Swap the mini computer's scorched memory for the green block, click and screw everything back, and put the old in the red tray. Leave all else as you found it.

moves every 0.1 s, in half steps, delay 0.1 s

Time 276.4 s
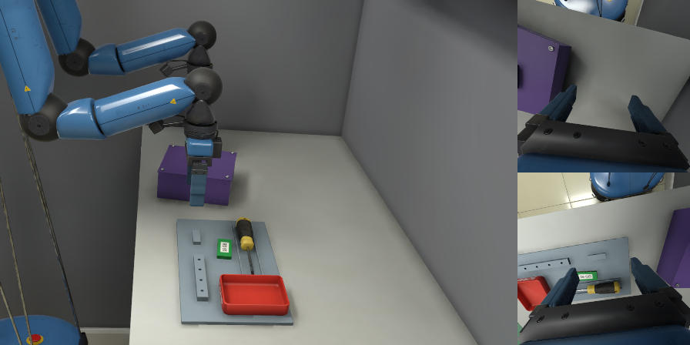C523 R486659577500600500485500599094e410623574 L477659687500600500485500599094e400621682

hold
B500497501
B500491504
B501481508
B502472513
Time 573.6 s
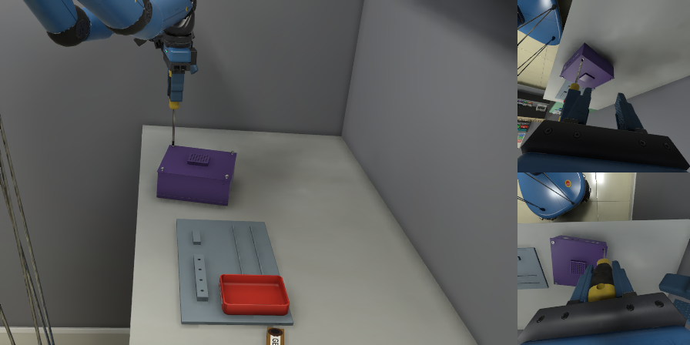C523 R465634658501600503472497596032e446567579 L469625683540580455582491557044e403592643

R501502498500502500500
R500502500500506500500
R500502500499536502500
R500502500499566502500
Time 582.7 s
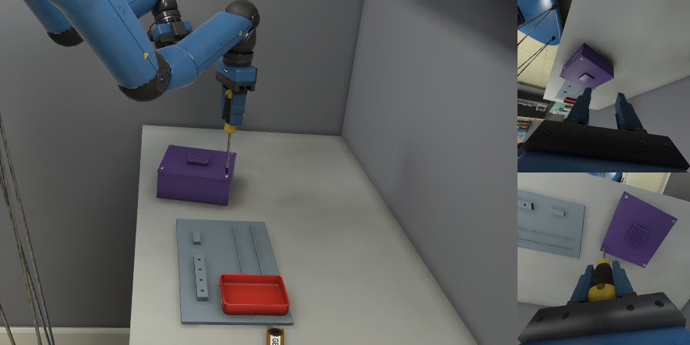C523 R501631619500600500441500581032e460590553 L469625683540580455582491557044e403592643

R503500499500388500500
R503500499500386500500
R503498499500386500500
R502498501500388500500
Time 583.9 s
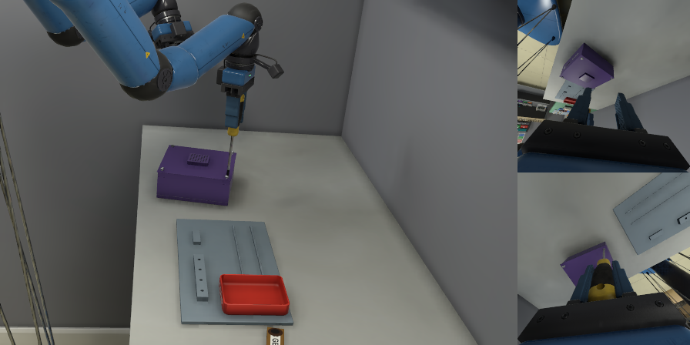C523 R503633619500600500473500404032e460590553 L469625683540580455582491557044e403592643

R497504497500612500500
R497504497500616500500
R497504497499616502500
R497504497499618502500
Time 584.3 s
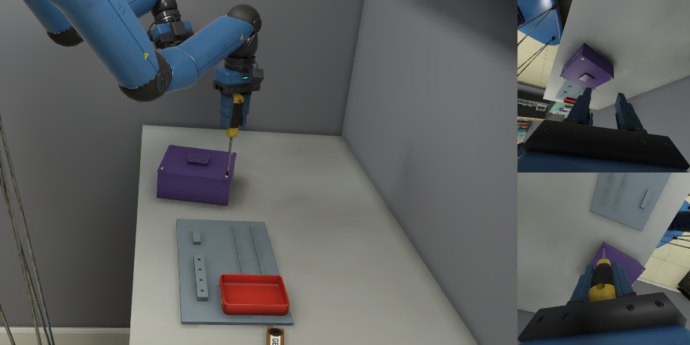C523 R502634619500600501415500448032e460590553 L469625683540580455582491557044e403592643

R496504498500618500500
R494504498500618500500
R496504500499618502500
R496504500499616502500
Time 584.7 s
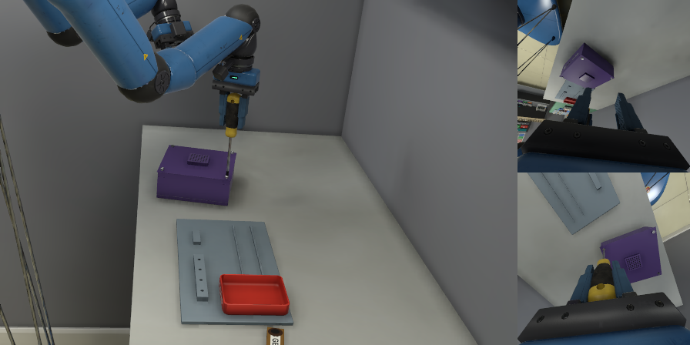C523 R502634619500600501405500533032e460591552 L469625683540580455582491557044e403592643

R497504501499616502500
R497504503499618502500
R497504503499618502500
R497504503500618500500
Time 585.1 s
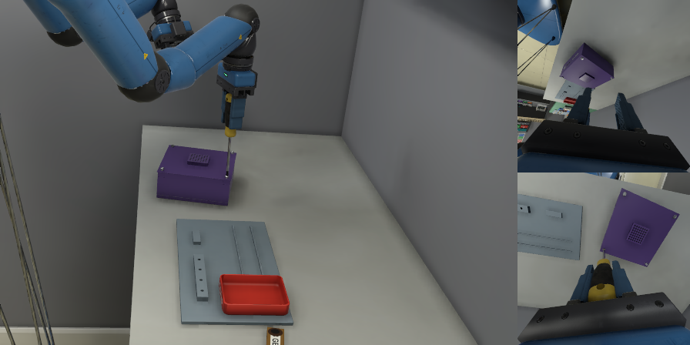C523 R501634619500600500464500593032e460590553 L469625683540580455582491557044e403592643

R497504501500618500500
R499504502502618501500
R501504503501618503500
R501504503501616503500
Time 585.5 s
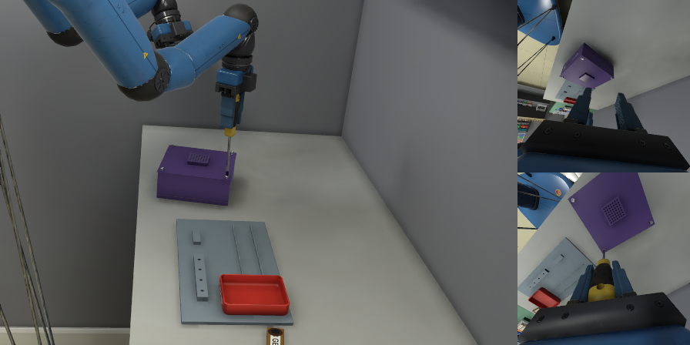C523 R501634620501600500549500587032e460590553 L469625683540580455582491557044e403592643

R501504503500616500500
R502504501500618500500
R502504501502618501500
R503504499502610501500
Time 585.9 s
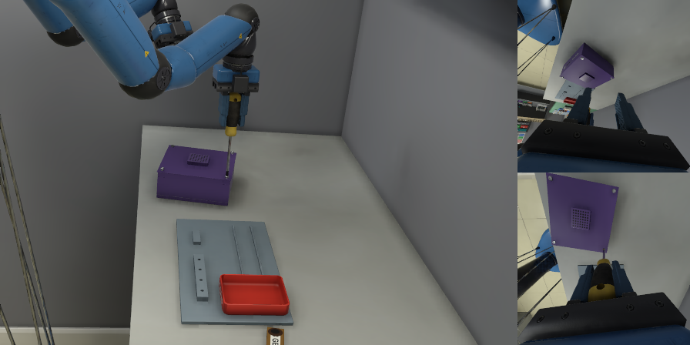C523 R502634620500600500598500519032e460589554 L469625683540580455582491557044e403592643

R502504501500570500500
hold
hold
R500504500502502501500
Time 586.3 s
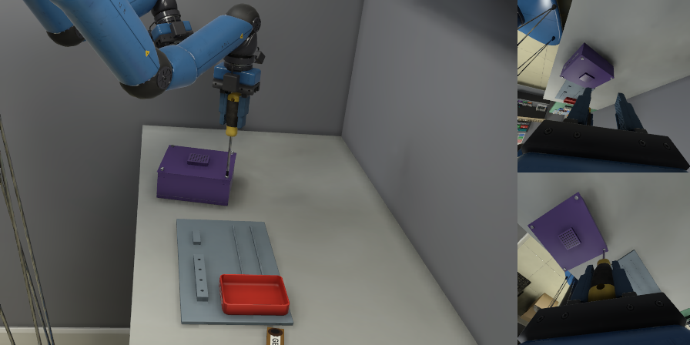C523 R502634620500600500594500467032e460589554 L469625683540580455582491557044e403592643

hold
hold
R500494500500496500500
R498484499500482500500
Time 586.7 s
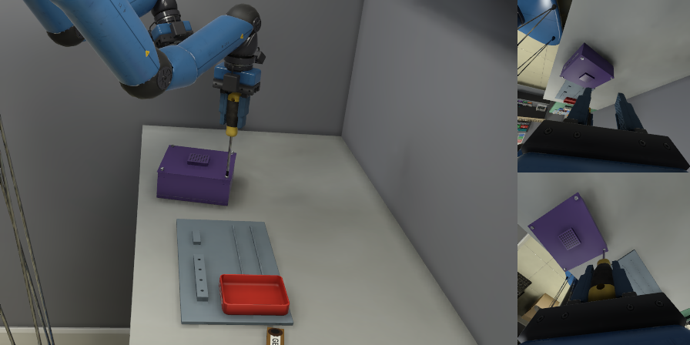C523 R502634620500600500594500467032e460589554 L469625683540580455582491557044e403592643

R497484501500444500500
R496492500500408500500
R496496498502392501500
R497498497502388501500
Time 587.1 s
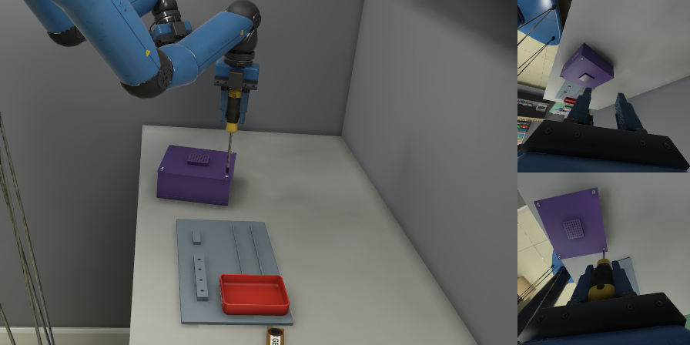C523 R502631621500600500600500506032e460589554 L469625684540580455582491557044e403592643

R497500497500388500500
R497500497500388500500
R499500497500388500500
R500498496500386500500
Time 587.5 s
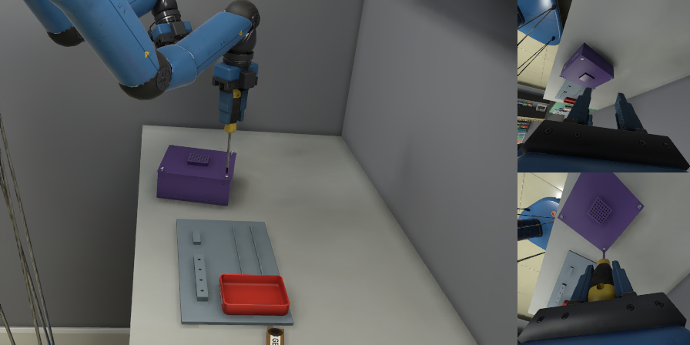C523 R501631620500600500561500579032e460590554 L469625683540580455582491557044e403592643

R500498496500386500500
R500498496500388500500
R500500496500388500500
R502500496500388500500
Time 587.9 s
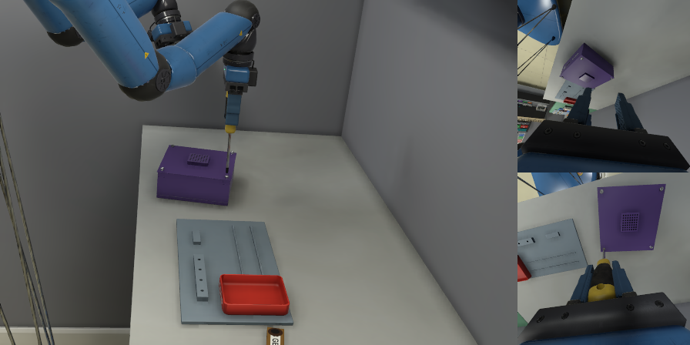C523 R501631619500600500480500598032e460590553 L469625683540580455582491557044e403592643

R502500496500388500500
R501498498500386500500
R503498499500386500500
R503498499500388500500
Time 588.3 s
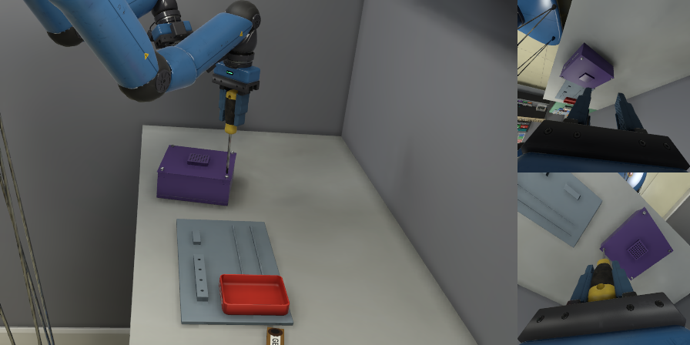C523 R502632619500600500413500549032e460590553 L469625683540580455582491557044e403592643

R503500499500388500500
R504500502502388501500
R504498502502388501500
R502498501501386498500
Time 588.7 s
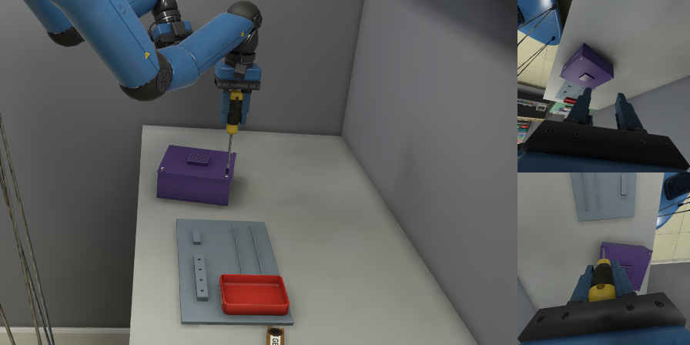C523 R502632619499600500406499466032e460590553 L469625683540580455582491557044e403592643

R501498503501386498500
R501500503500394500500
R499510502500430500500
R500518500500476500500
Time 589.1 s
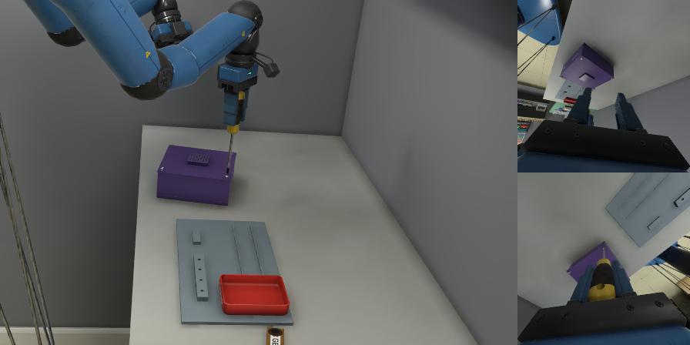C523 R503632619500600500462500407032e461589553 L469625683540580455582491557044e403592643

R498512499500538500500
R499504497500588500500
R497504497500610500500
R497504497500616500500
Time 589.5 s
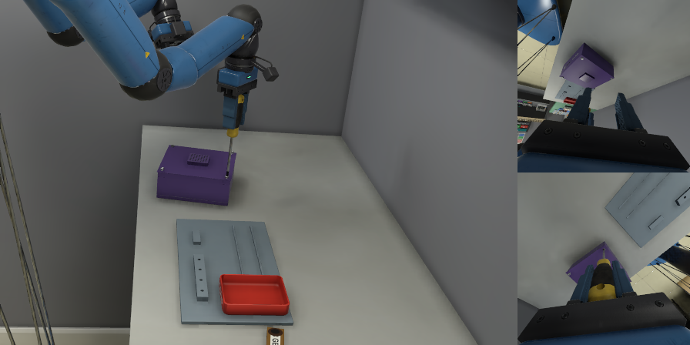C523 R503634619500600500444500417032e460590553 L469625683540580455582491557044e403592643

R497504497500618500500
R496504498500618500500
R496504498499618502500
R496504498500616500500
